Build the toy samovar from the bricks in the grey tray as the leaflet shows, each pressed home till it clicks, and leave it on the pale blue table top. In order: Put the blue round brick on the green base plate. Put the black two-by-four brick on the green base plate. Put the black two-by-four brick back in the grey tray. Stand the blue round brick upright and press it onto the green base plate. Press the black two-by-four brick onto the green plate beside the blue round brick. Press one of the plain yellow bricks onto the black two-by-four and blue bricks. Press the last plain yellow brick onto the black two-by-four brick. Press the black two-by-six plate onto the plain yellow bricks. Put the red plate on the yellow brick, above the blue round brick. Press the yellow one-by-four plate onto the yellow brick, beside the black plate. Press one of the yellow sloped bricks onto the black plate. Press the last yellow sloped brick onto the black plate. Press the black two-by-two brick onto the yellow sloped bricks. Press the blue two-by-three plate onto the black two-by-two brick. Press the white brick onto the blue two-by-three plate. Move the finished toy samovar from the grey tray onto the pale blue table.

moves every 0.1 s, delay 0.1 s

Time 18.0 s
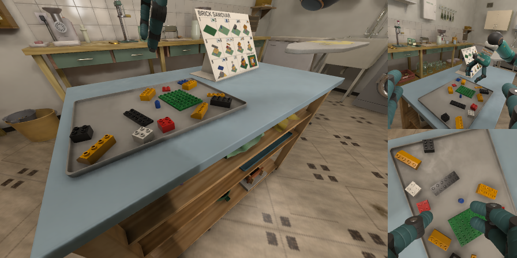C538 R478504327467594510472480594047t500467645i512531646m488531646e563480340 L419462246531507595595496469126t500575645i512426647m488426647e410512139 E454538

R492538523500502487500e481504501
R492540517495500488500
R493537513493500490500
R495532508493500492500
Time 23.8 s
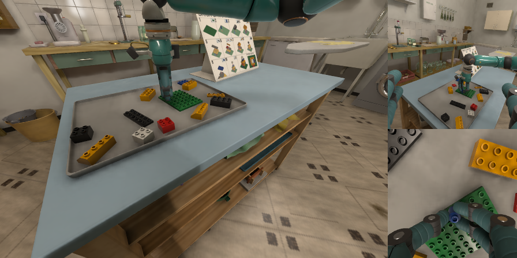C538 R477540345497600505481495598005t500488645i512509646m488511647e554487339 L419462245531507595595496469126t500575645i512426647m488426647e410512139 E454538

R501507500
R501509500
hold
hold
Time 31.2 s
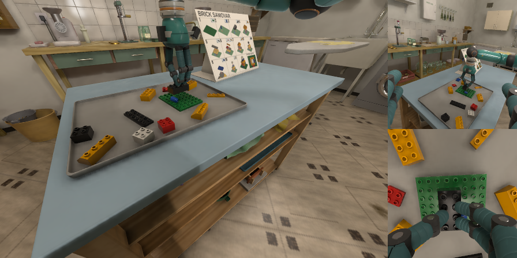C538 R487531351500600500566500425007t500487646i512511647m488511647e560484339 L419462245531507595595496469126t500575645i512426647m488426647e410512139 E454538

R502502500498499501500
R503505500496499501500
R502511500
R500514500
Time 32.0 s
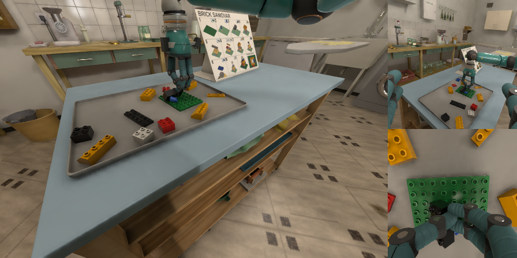C538 R487537351499600497567498426000t500498641i512502643m488502644e562486338 L419462245531507595595496469126t500575645i512426647m488426647e410512139 E454538

Rt500496505
Ri500501503
Rt500501500i500497499m500495498
R499502501t500509495i500489495m500487494
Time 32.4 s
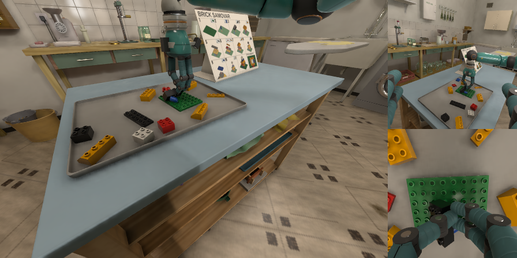C538 R487537351499600497567498426000t500498643i512506647m488506647e561486338 L419462245531507595595496469126t500575645i512426647m488426647e410512139 E454538

Rt500516490i500483491m500481490
R500500500m500483491
R500500500 L500500500
Rt500513491i500487493m500486492
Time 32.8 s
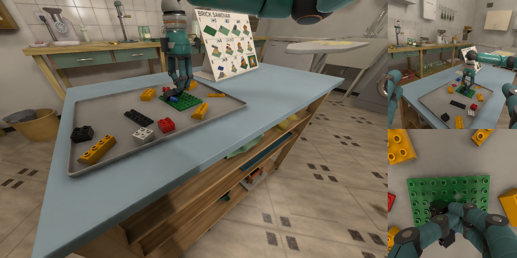C538 R487537351499600497567498426000t500500642i512503645m488502645e561486338 L419462246531507595595496469126t500575645i512426647m488426647e410512139 E454538

hold
Rm500487493
Rt500511492i500489494m500488494
R500497500t500505496i500494497m500493497
R500493500t500499499i500499499m500498499
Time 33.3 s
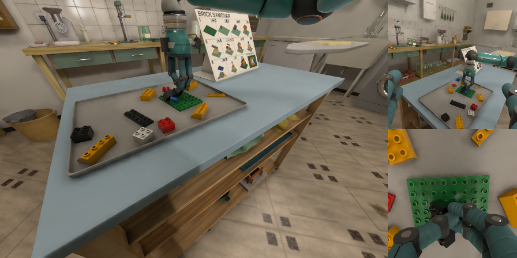C538 R487537351499600497567498426000t500500642i512502645m488502645e561486338 L419462245531507595595496469126t500575645i512426647m488426647e410512139 E454538

R500487500t500495502i500503501m500502501
R500482500m500502501
R500480500m500502501
R500481500
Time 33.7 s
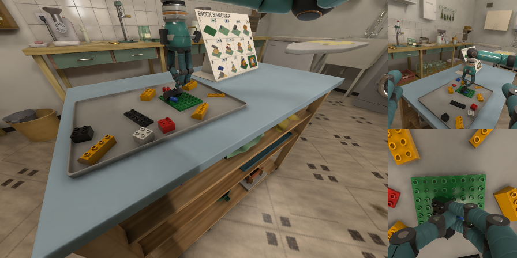C538 R487532351499600497567498426000t500496642i512504645m488503646e561484339 L419462245531507595595496469126t500575645i512426647m488426647e410512139 E454538

R500488500e500489503
R500495500
hold
hold
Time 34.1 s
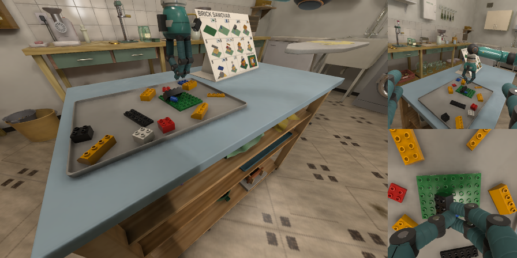C538 R487526351499600497567498426000t500495643i512505646m488504646e561480340 L419462245531507595595496469126t500575645i512426647m488426647e410512139 E454538

R499500500500503499500
R499501501500507498500t500493502i500506502m500506501e496495501
R498501501500510498500t500477504i500518503m500517503e495491502
R498500501500511497500t500466503i500531502m500538501
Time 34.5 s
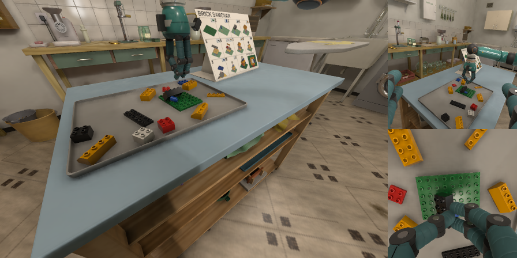C538 R487527351501600497563497423000t500494643i512506646m488505647e560480340 L419462245531507595595496469126t500575645i512426647m488426647e410512139 E454538

R498502500500511497500t500466500i500534500m500533500
R497501500500511497500t500476499
R497500501500511497500i500515498m500514498e492495502
R498500501500511497500m500507499e493490503
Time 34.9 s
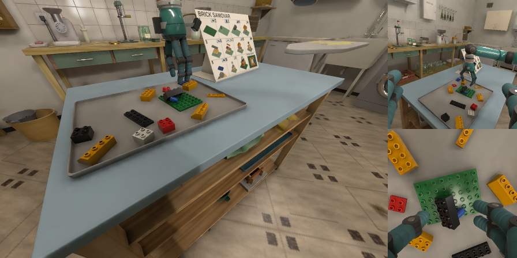C538 R486527351504600496549494413063t500458646i512539648m488539648e557479341 L419462245531507595595496469126t500575645i512426647m488426647e411512139 E454538

R498501501500511497500
R498501501500511497500t500501500m500501499
R497501500500511497500t500501500e492495501
R497500500500511497500e493490502
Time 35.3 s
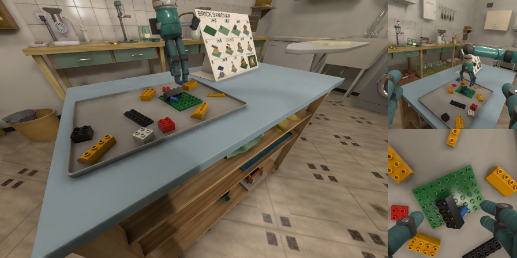C538 R485527351509599495534492406075t500453646i512545647m488545647e554476342 L419462245531507595595496469126t500575645i512426647m488426647e410512139 E454538

R498500501500511497500
R498501501500511496500
R498501501500511497500e492496501
R498501501500512497500e494491501
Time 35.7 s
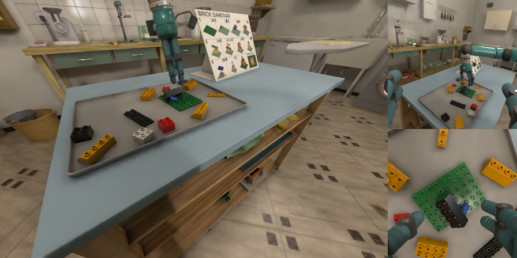C538 R484527351513599493518491402074t500454646i512545647m488545646e551474342 L419462245531507595595496469126t500575645i512426647m488426647e410512139 E454538

R498500501500512497500
R498501501500511497500
R498502501500510497500
R497501500500511497500
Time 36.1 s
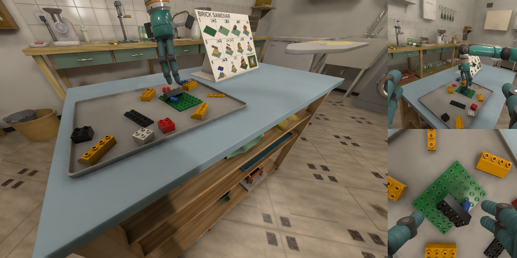C538 R483528352516598490500490401074t500454646i512545647m488545646e548472342 L419462245531507595595496469126t500575645i512426647m488426647e411512139 E454538

R497502500500511497500e492496501
R498503501500511497500
R498502502500511497500e493495500
R498502501500511497500
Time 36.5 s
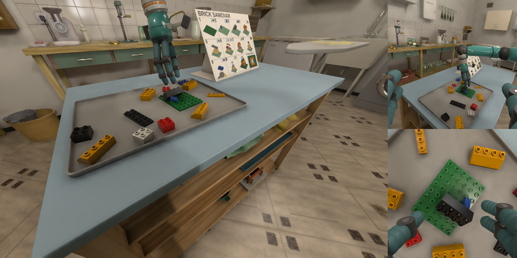C538 R482529352519597487483490402074t500454646i512545647m488545646e545471343 L419462245531507595595496469126t500575645i512426647m488426647e410512139 E454538

R498503501501511497500
R498504500500511496500
R498503501500511496500
R497503501500511497500
